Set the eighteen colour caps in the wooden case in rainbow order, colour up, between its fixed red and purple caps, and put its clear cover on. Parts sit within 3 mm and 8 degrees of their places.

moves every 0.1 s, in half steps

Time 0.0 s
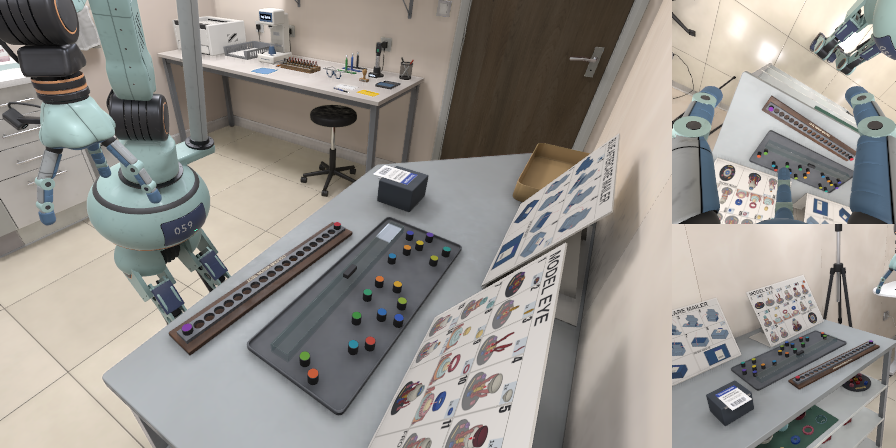C536 R413577375500600499556501583142t500418647i571541647m429541647e397494458

hold
R500494500
R502478500e500480500
R502460498e498460500
R504450496e498450500
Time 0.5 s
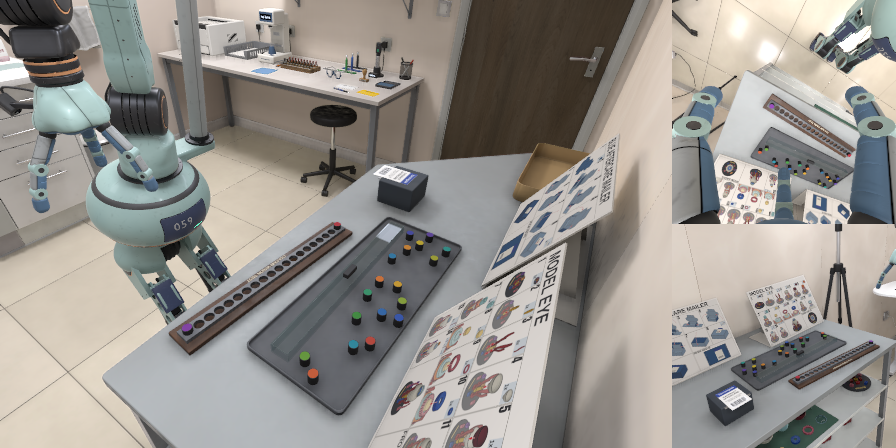C536 R413572375500600499556501583142t500418647i571541647m429541647e397490459

R502452498500500500500e498452500
R500456500e498452500
R498470502e498452496
R498490502e500464494
hold
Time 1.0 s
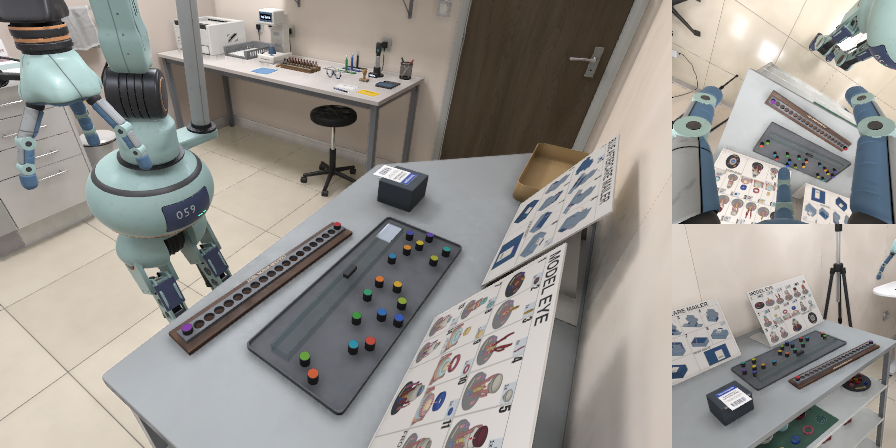C536 R413562375500600499556501583142t500418647i571541647m429541647e397478458

hold
hold
R498496502500500500500
hold
B506502500
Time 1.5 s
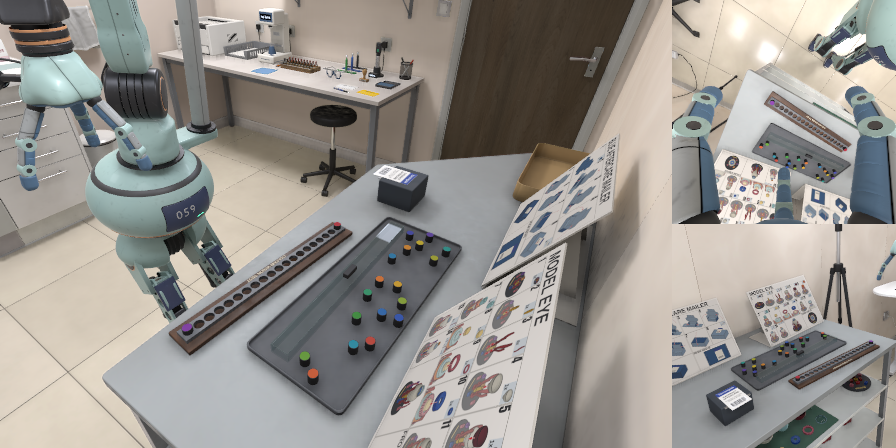C536 R413563375500600499556501583142t500418647i571541647m429541647e397478458

B519505502
B534509503
B542512503
B543512503
B533509503
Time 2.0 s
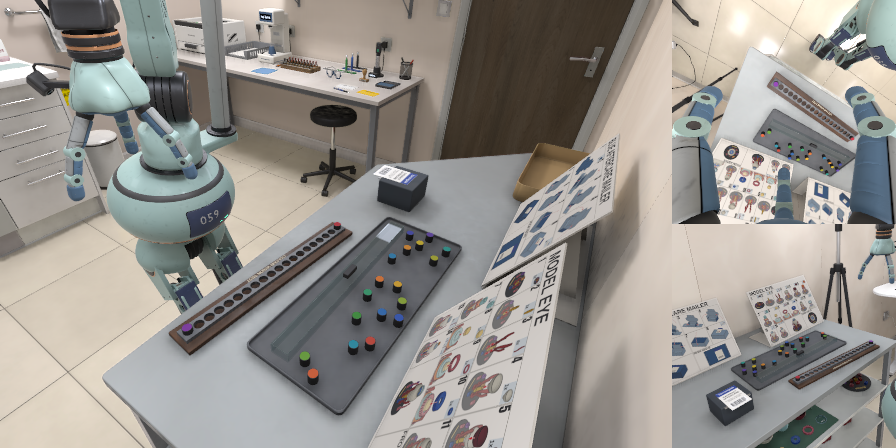C536 R434563368500600499556501583142t500418647i571541647m429541647e414478452

B516504501
hold
hold
hold
hold
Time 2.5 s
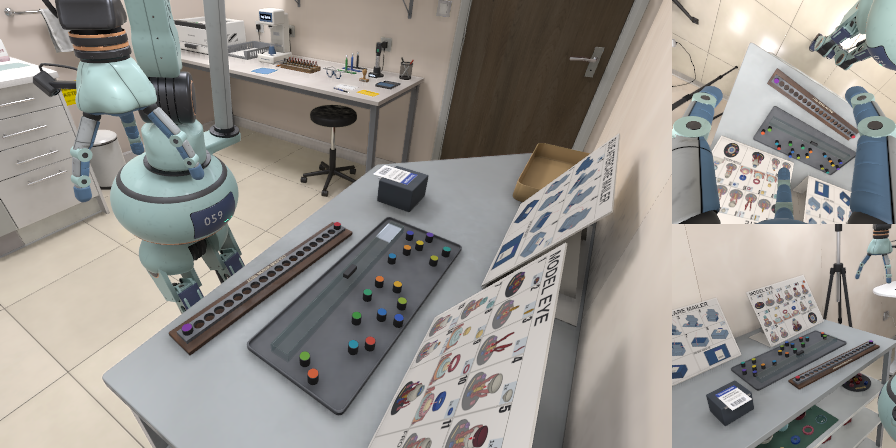C536 R434562368500600499555501583142t500418647i571541647m429541647e418478451

R504500498
hold
hold
hold
hold
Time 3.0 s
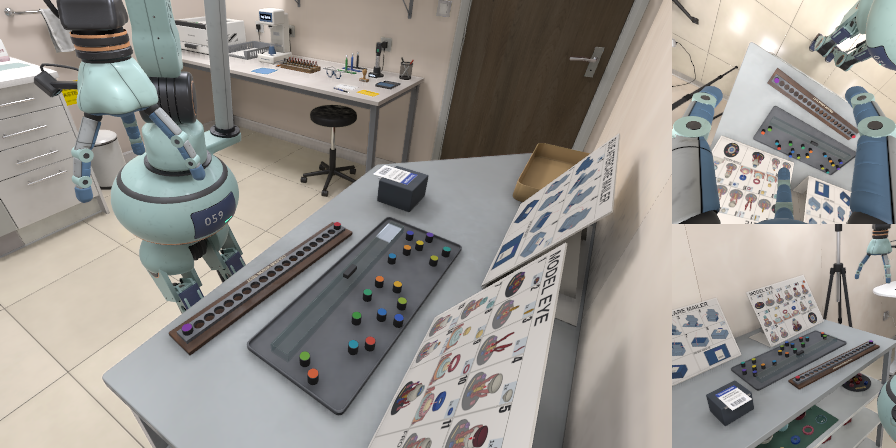C536 R435562368500600499555501583142t500418647i571541647m429541647e418478451

R520500497t500508500i493496500m507496500
R540500496500498500500t500512500i490494500m510494500
R556500493t500511500i490494500m510494500
R566500490500498500500t500509499i491495499m509495499
R570502490t500506500i491495500m509495500
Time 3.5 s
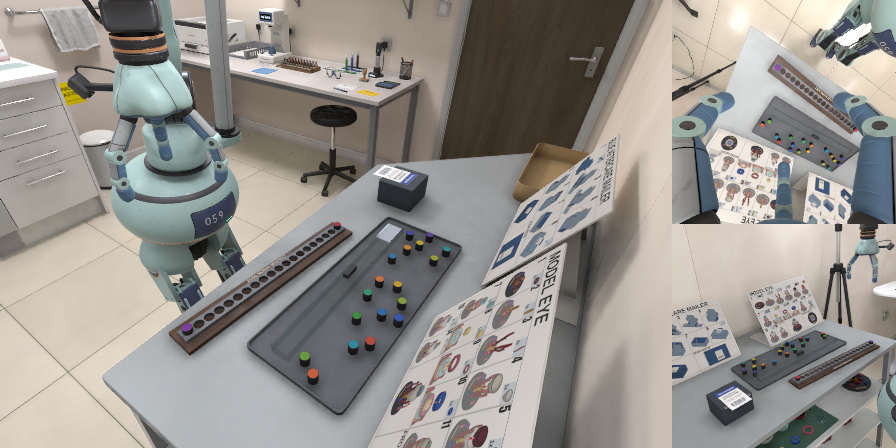C536 R448562366499600499554501584118t500432647i558533647m442533647e421479447

R570500492500498500500t500505500i490495500m510495500
R570500492t500505500i490494500m510494500
R568500492500498498500t500507500i490494500m510494500
R568500490500496498500t500508500i490494500m510494500
R568500490t500508500i490494500m510494500
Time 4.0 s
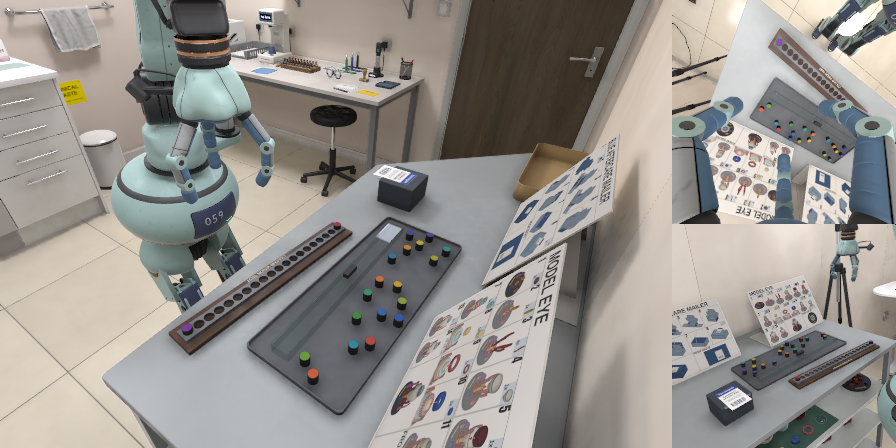C536 R467562364499600499552501585090t500442647i544525647m456525647e427482440

R570500492500498498500t500508500i490494500m510494500
R570500492500498498500t500508500i490494500m510494500
R570502490500498500500t500509500i489494500m511494500
R570506490500498500500t500510500i489494500m511494500
R570510492t500512500i489494500m511494500
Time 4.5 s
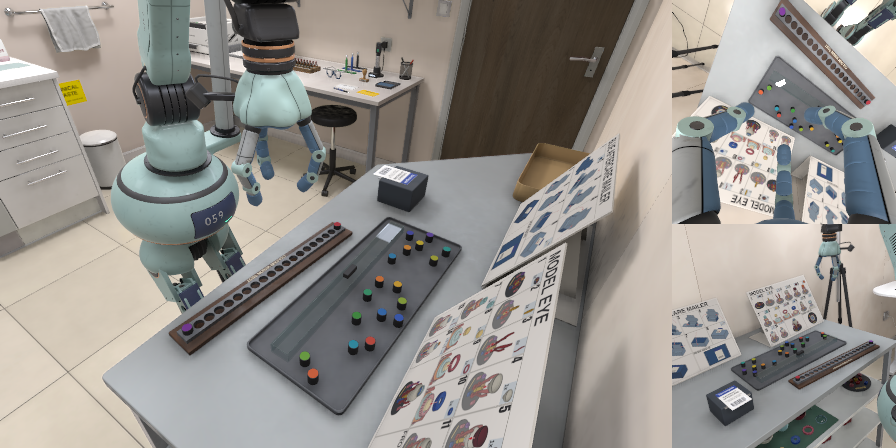C536 R486563361499600500551501586058t500455647i529517647m471517647e436488433

R568514492500496498500t500512500i495497500m505497500
R564522491t500512500i496497500m504497500
R562528491t500512500
R560534493500498500500t500506498i490494496m511494496
R556542493t500504500i499500500m501500500
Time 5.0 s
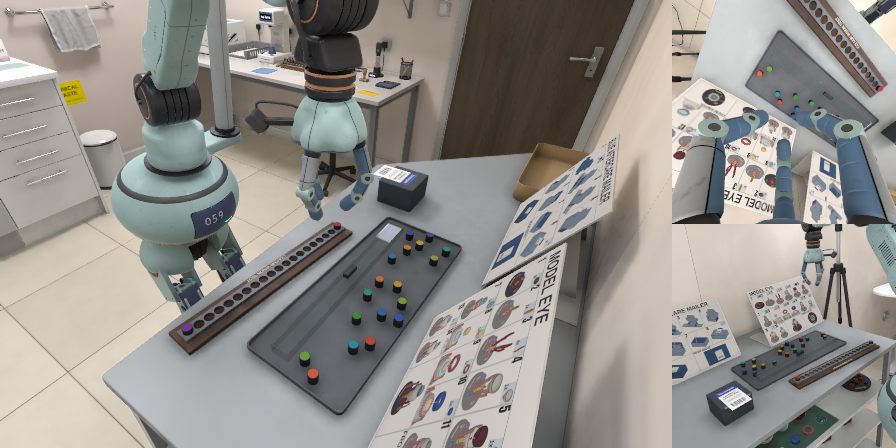C536 R503571359499600500549501587034t500471646i520511645m480511646e447497426

R550548493500498498500t500508497i490495496m510495496
R544552494t500516494i483491491m516491491
R540556496t500501501i503502501m496502501
R538560496500498500500
R532562496m487507506
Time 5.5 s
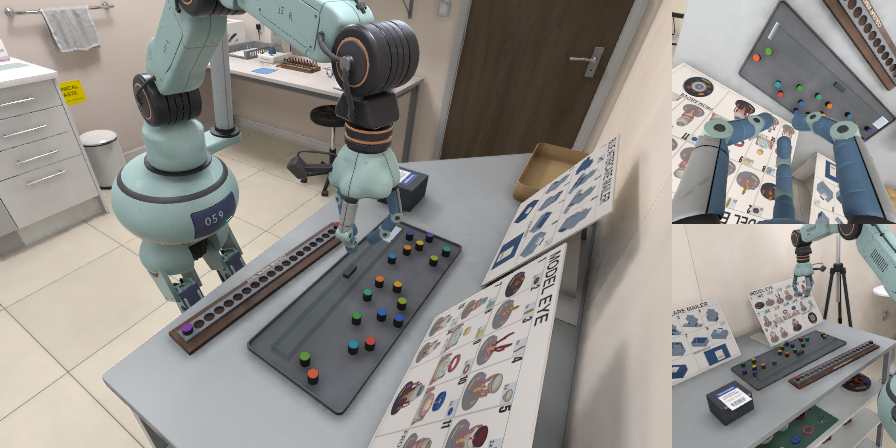C536 R515586358499600500547500588029t500476646i519511645m481511645e456507420

R526564497
R522566497
R520566497
R518566499
R514568499
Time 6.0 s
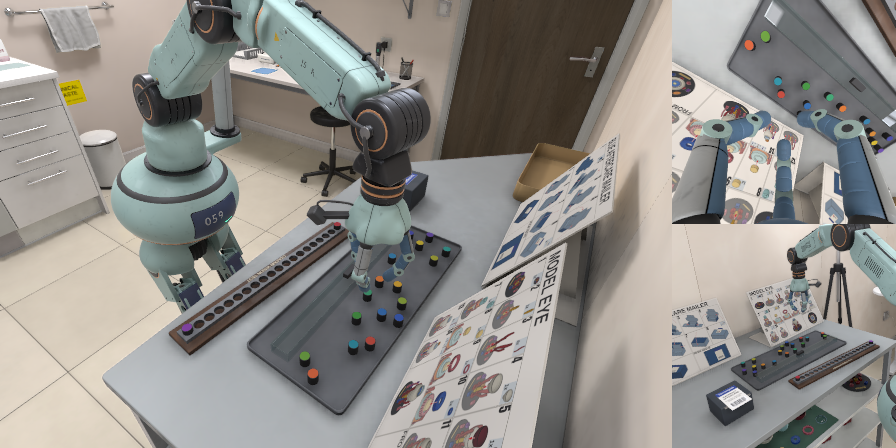C536 R521604357500600500547500588036t500474647i522513646m477513647e462516417

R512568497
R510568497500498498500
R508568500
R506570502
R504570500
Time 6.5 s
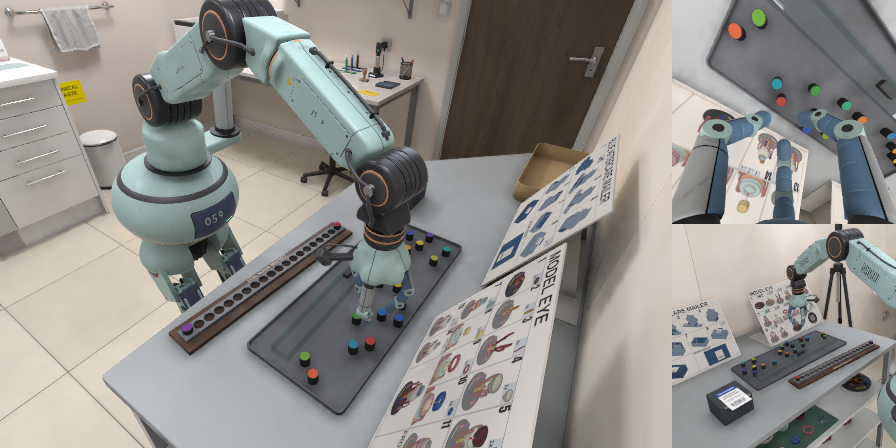C536 R523623357500600500546500589036t500474647i522513646m477513647e466525413

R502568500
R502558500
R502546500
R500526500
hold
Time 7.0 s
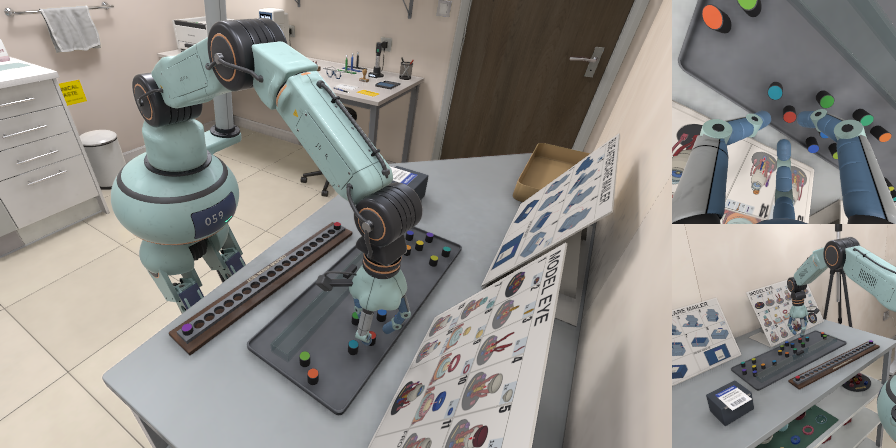C536 R523635357500600500547500589036t500474647i522513646m477513647e469532411

hold
hold
R500490502500506500500
R500482506500514500500
R503484512500524500500
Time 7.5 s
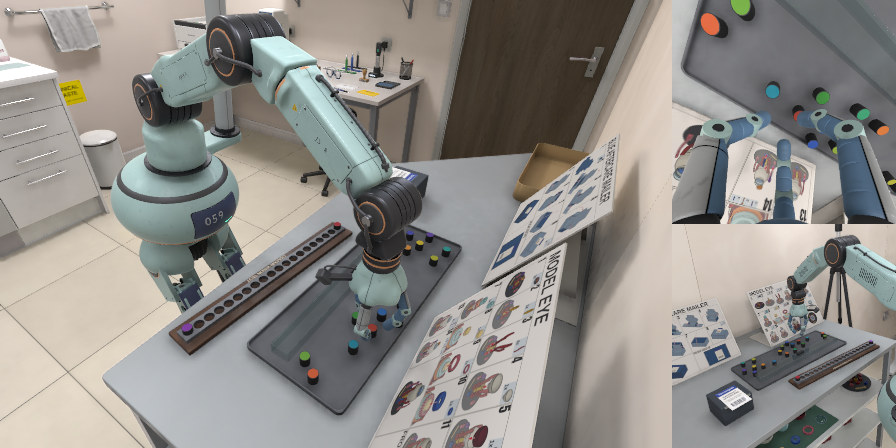C536 R523633358500600500553500585036t500474647i522513646m477513647e469530412

R505488514500532502500
R505494516500536502500
R503500518500538500500
R503508518500538500500
R503516516500534500500
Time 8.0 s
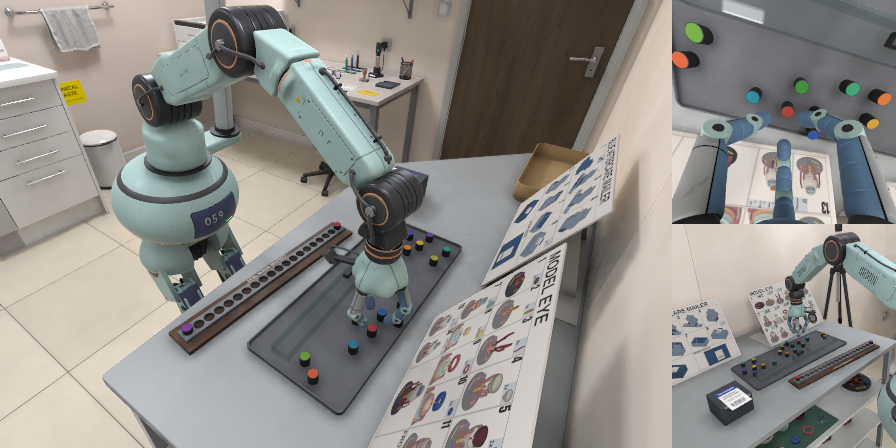C536 R524633362500600500579500562036t500474647i522513646m477513647e469528414

R503530512500526500500
R502534508500516500500
R500524504
R500508500500502500500
hold
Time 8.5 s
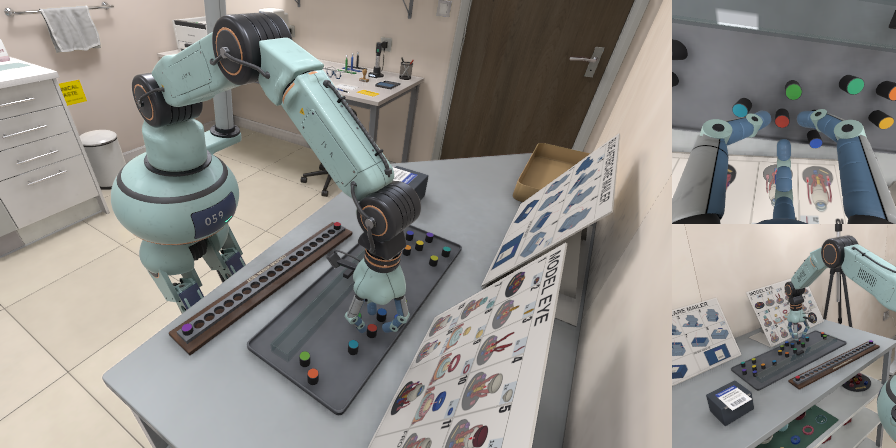C536 R525639364500600500585500553036t500474647i522513646m477513647e471530414

hold
R498516498t500506500i496497500m505498500
R498530498
R498524498t500506500m505497500
R500510498t500506500i496498500m505497500
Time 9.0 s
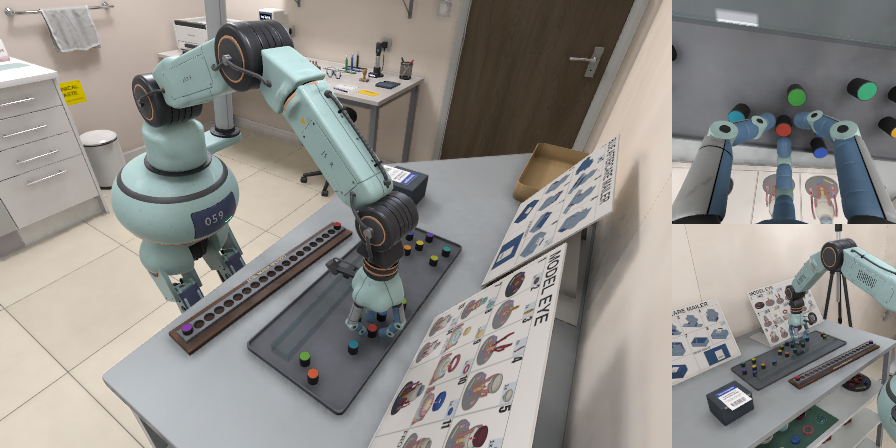C536 R524643363500600500585500553025t500480647i519511646m482511647e471533413

Rt500506500i496498500m504497500
Rt500506500i496498500m505497500
R500500500t500506500i496498500m505497500
R500498500t500502500i496497500m503498500
R500482500t500505497i494497497m506496496
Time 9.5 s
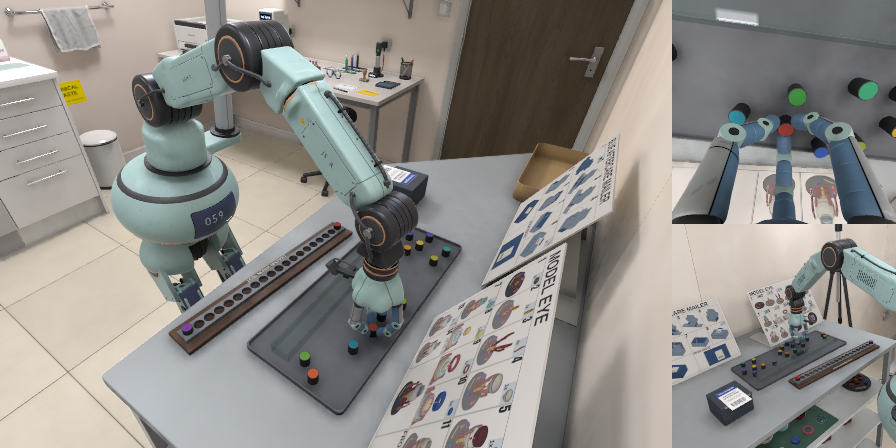C536 R524643363500600500585500553017t500486648i515509647m486508648e471533413

R498460506t500510494i488493493m512493492
R493438524500496500500t500514492i484490490m517490489
R487432551500494500500
R480450579500492500500m516491491
R475478597500488502500
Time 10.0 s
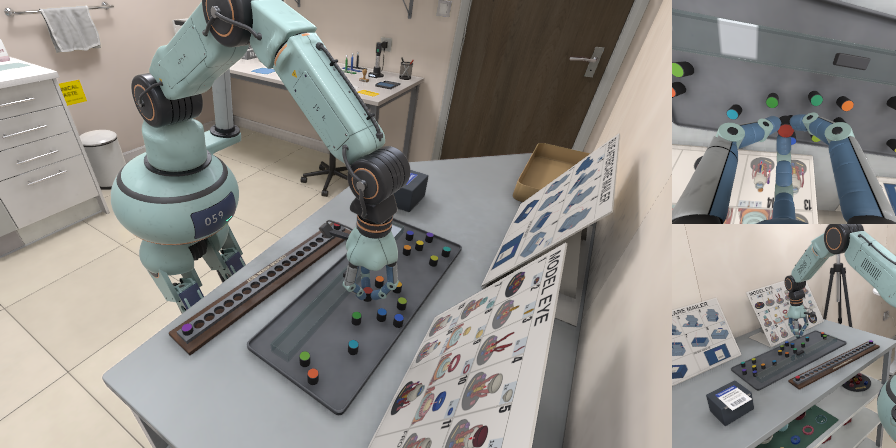C536 R521629377501600500582500558014t500487646i514508646m487508646e467517421

R472494604500488502500
R472500606502488500500
R472500608502488500500
R472500608500488502500
R472500608500488502500
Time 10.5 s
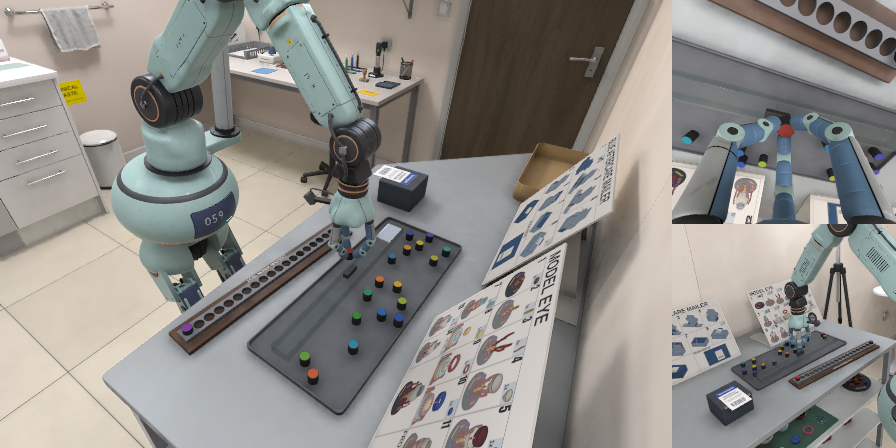C536 R513629406500600499575501567014t500487646i514508646m487508646e463503435

R472500608502488500500
R472498606502488500500
R474500606502488502500
R474508604502488502500
R475518593502488500500
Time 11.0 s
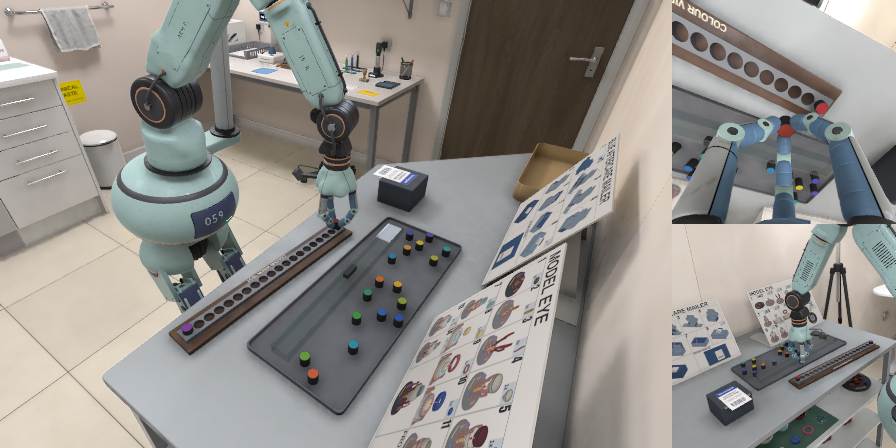C536 R506630435500600499566500575014t500487646i514508646m487508646e460495449

R483528565502492500500
R492536532
R497526512
R500508502500498500500
hold
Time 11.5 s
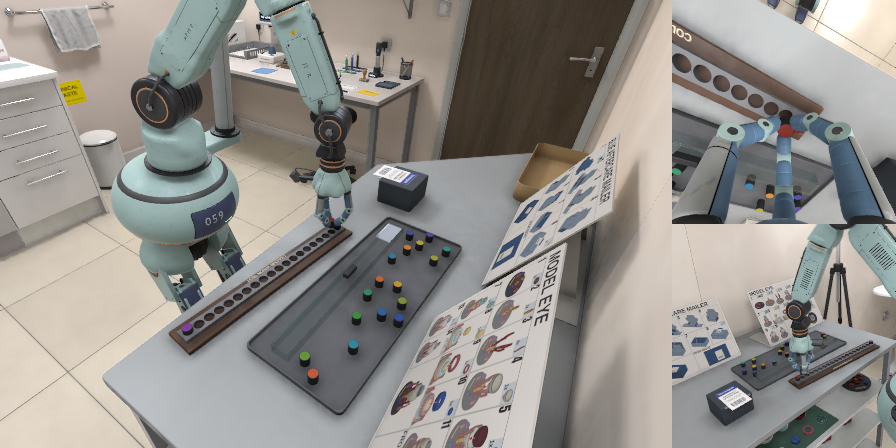C536 R504635442500600500564500577014t500487646i514508646m487508646e464497452

hold
R502512500
R504522500
R502522500
R500518500
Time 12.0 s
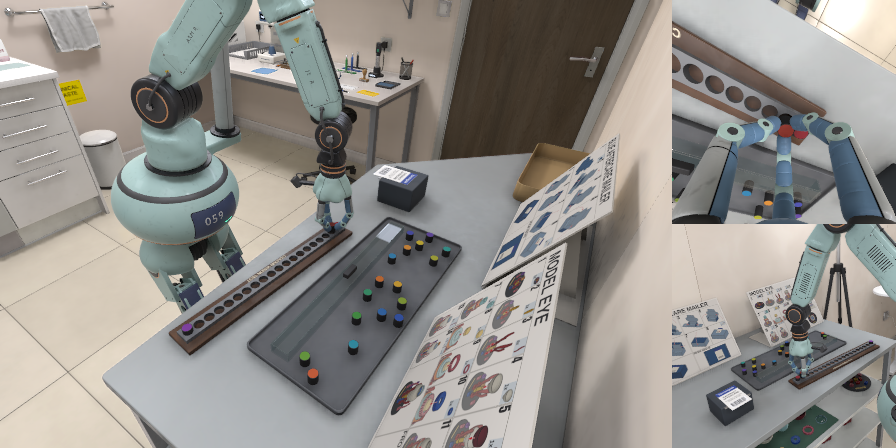C536 R505639442500600500564500577014t500487646i514508646m487508646e466499451

R500514500
R500512500
Rt500512494i484490490m516492491
hold
R500500500
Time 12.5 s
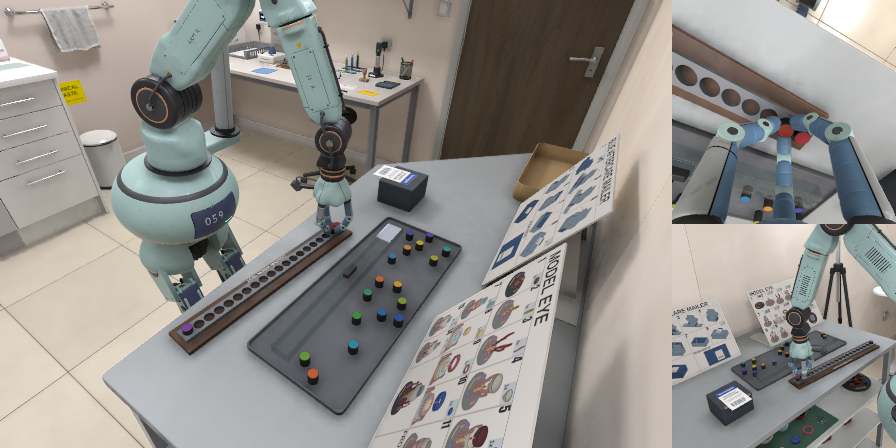C536 R505641442500600500564500577014t500487646i514508646m487508646e468501451

hold
Rt500509496i488492493m512494494
Rt500503499i496497498m504498498
Rt500499500i501501500m499501500
Rt500497500i503502500m497502500
Rt500495500i504502500m496502500
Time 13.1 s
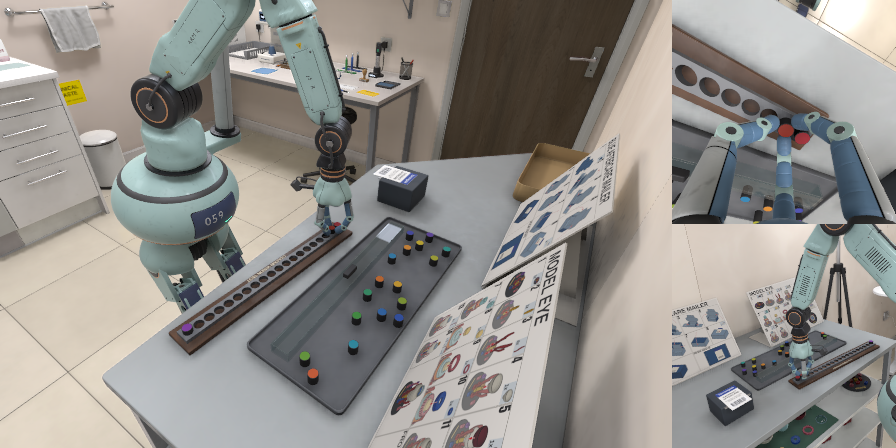C536 R505642442500600500564500577018t500485647i516509646m485509647e468501451

Rt500487500i509505500m491505500
Rt500490500i507504500m493504500
Ri504502500
hold
hold
R500496498
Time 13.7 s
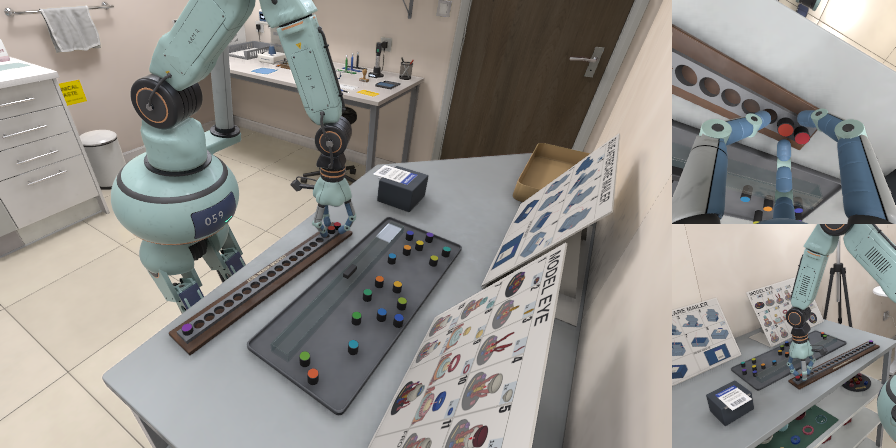C536 R505642442500600500564500577037t500474647i523513646m477513646e468501451

R500482498
R500464492500502500500
R498446470500506500500
R495438442500510500500
R493460416500514500500
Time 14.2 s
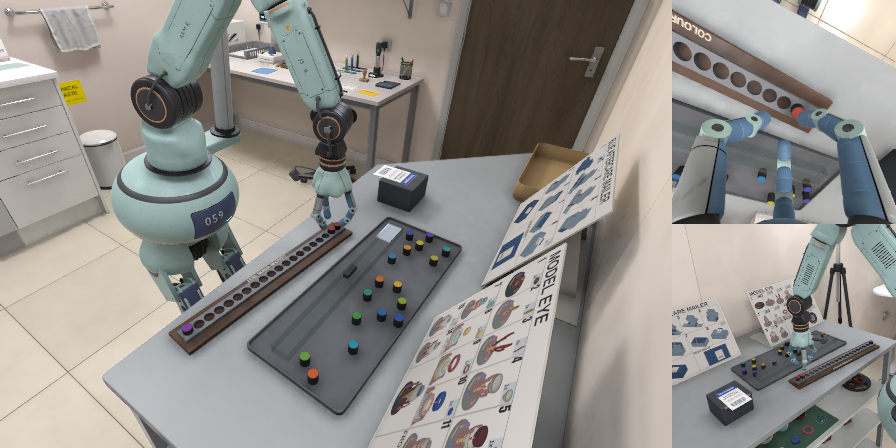C536 R504631435500600500567500574037t500474647i523513646m477513646e460495449

R495484398500518500500
R494498390500520502500
R492500390500520502500
R492500392498518500500
R492500392498518500500
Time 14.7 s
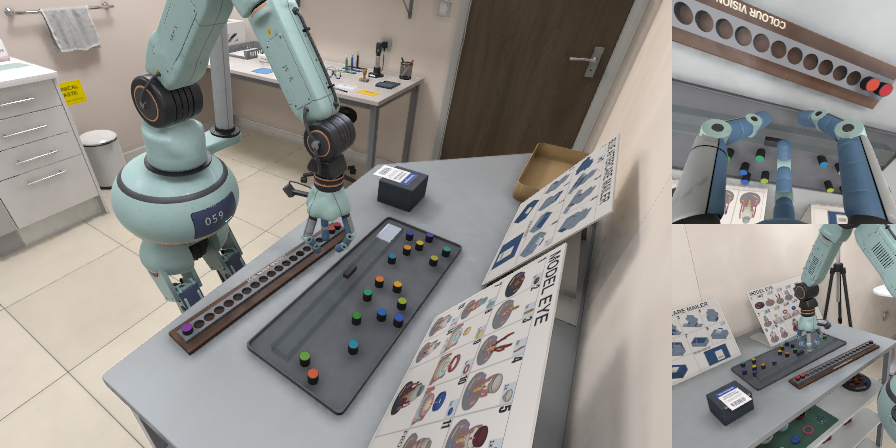C536 R502628406500600501579500561037t500474647i523513646m477513646e458498436

R494500392498520500500
R494502392498520500500
R492502392498518500500
R492500392500518500500
R492500392500520500500
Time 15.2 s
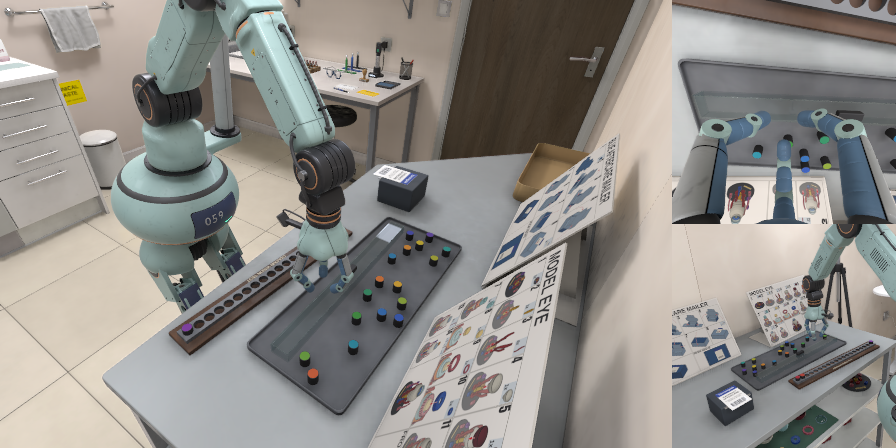C536 R500628376500600501589500546037t500474647i523513646m477513646e457506422

R492500392498520500500
R492500392498518500500
R494504394498518498500
R495520400498518498500
R493536410498516500500
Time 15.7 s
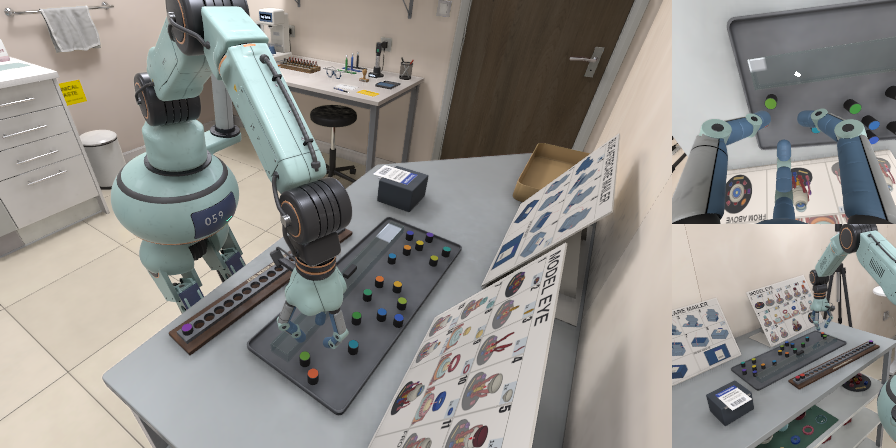C536 R498630347500600501596500529037t500474647i523513646m477513646e456521407

R497544442498510500500
R499544474498504500500
R500526494
hold
hold
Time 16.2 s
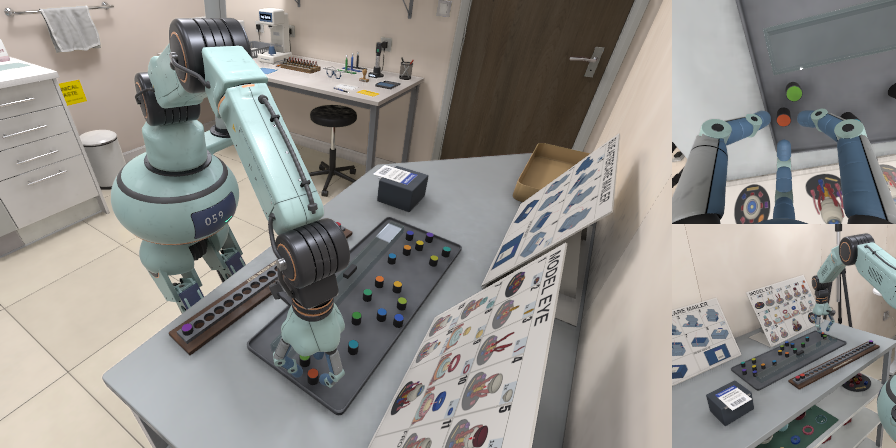C536 R497638339500600500597500525037t500474647i523513646m477513646e457531401

R500518502t500505500i496498500m504498500
R500534502
R498528502t500505500m504498500
R500510500t500505500i496498500m504497500
R500502500t500505500i496498500m504498500
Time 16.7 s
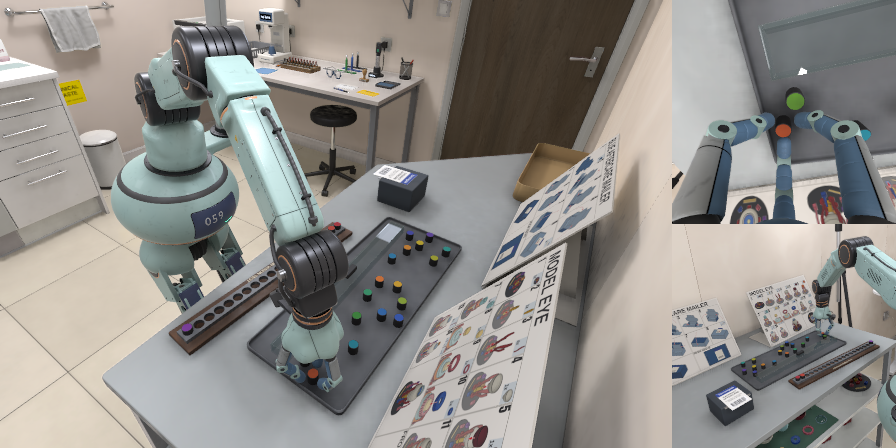C536 R497643339500600500597500525027t500480647i519511646m481511646e457533400

Rt500505500i496498500m504498500
Rt500505500i496498500m504498500
R500498500t500505500i496498500m504497500
R500482500t500505500i496498500m504497500
R500462504t500503498i497498498m504498498
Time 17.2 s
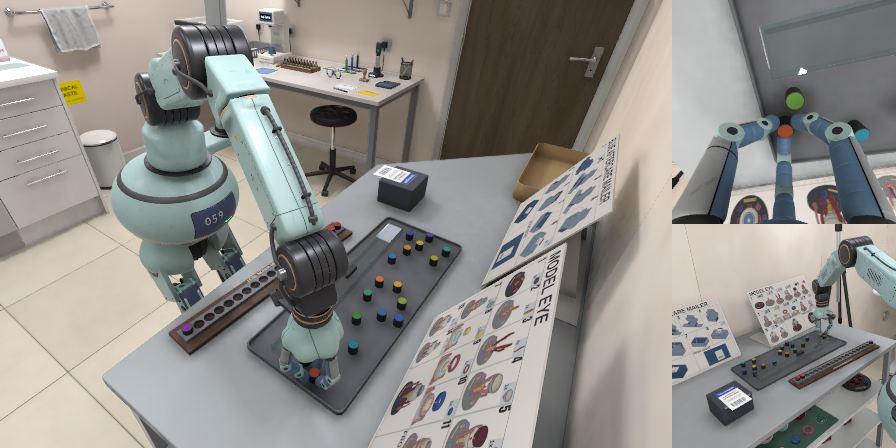C536 R497642339500600500597500525017t500486647i515509647m485509647e457533400

R501440522500496500500t500507495i491494494m510494494
R500430544500492500500t500512493i485491490m516491490
R502448572500488500500t500513493i484491490m516491490
R503474594502484500500t500512494i485491491
R506492604502480502500
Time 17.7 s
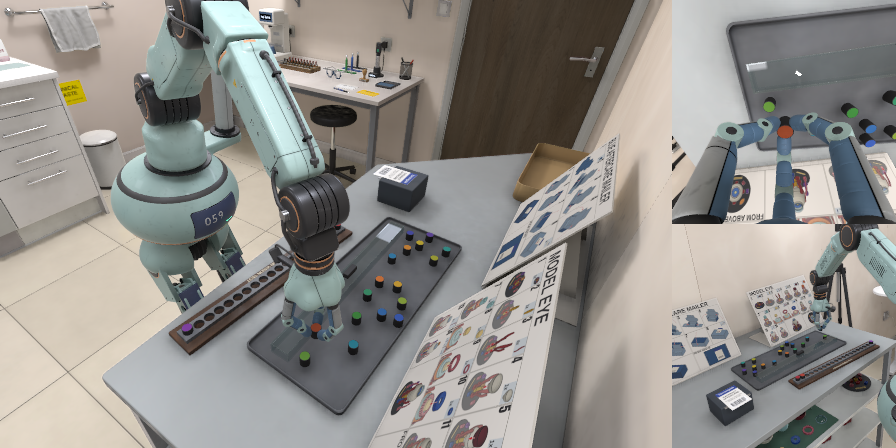C536 R497629351500600499595500532014t500487646i514508646m487508646e455515411

R506498606500480502500i485492492
R504500606500482500500
R504500604502482500500
R504500604502480500500
R504500606502480500500
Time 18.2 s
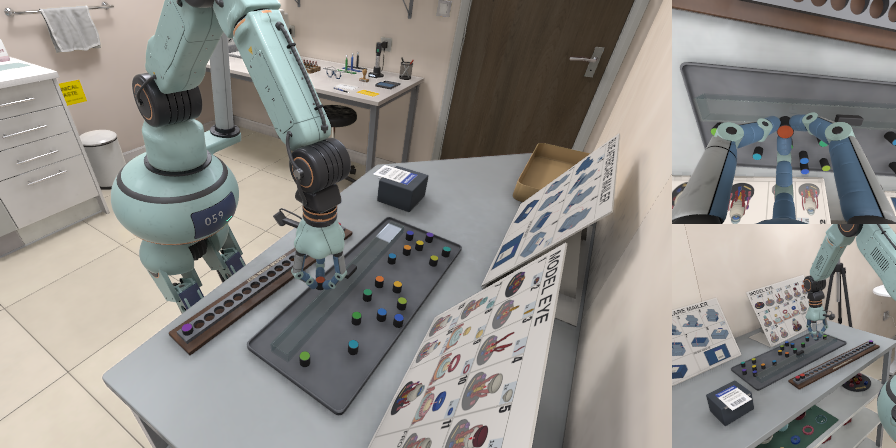C536 R499629383500600499586500550014t500487646i514508646m487508646e456503426

R504500606502482500500
R504500606502482502500
R504500604502480502500
R506500604502480500500
R506500604502480500500
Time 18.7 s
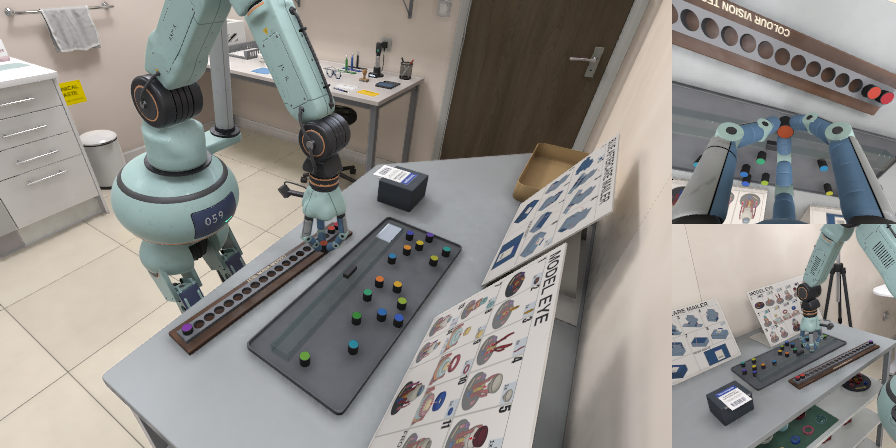C536 R500629412500600500576500565014t500487646i514508646m487508646e457496439

R504500604500480500500
R503508600500482500500
R503518592502484500500
R503530560502490500500
R502536528502494500500
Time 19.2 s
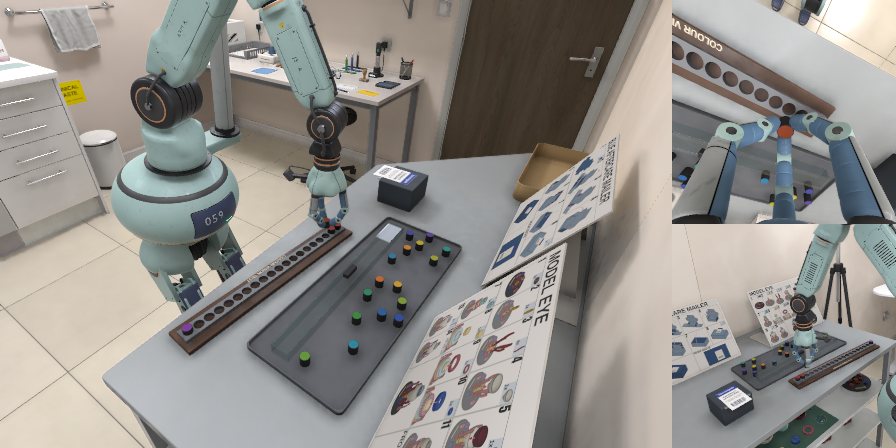C536 R501631436500600499565501576014t500487646i514508646m487508646e460495450

R501524510
hold
hold
hold
R498504496
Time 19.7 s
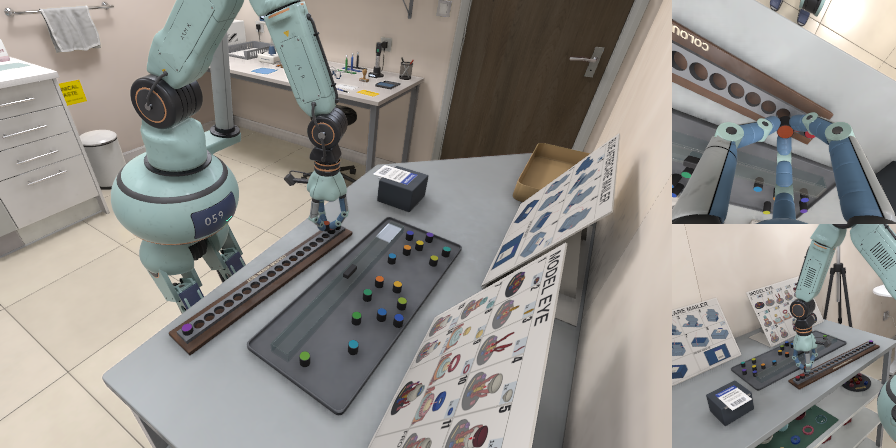C536 R501636438500600500564500577014t500487646i514508646m487508646e462496450

R496508494
R496512496
R498516500
R500518502
R502516500
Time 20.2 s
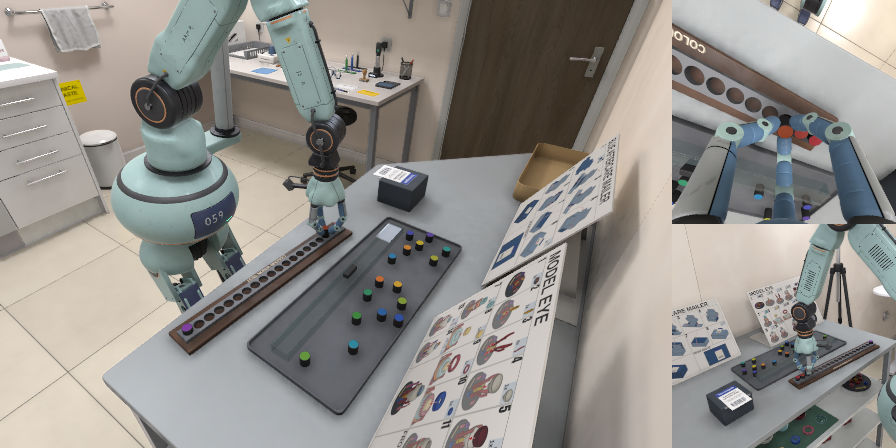C536 R501639437500600500564500577014t500487646i514508646m487508646e464498448

R500514500
R500510500
R500506500
hold
hold
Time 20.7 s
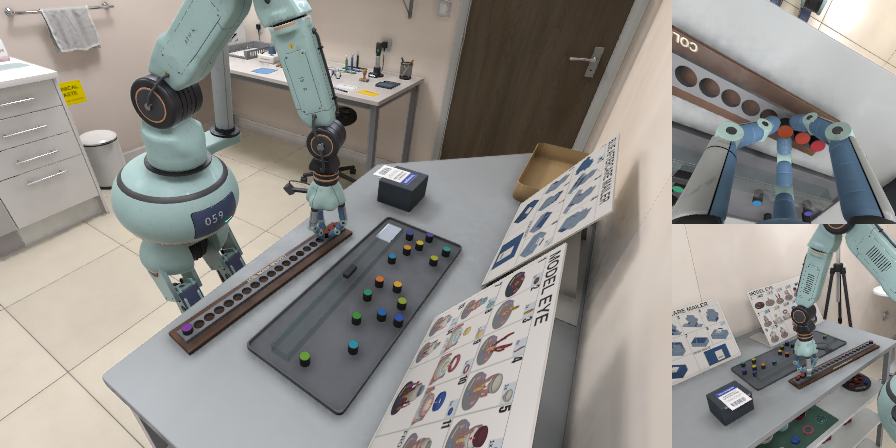C536 R501642437500600500564500577015t500486646i514508646m486508646e466500448

hold
Rt500506497i492496496m508495496
Rt500499500i499500500m501500500
Rt500498500i502501500m498501500
Rt500496500i503502500m497502500
Rt500489500i508505500m492505500
Ri509505500m491505500
Ri505503500m494503500
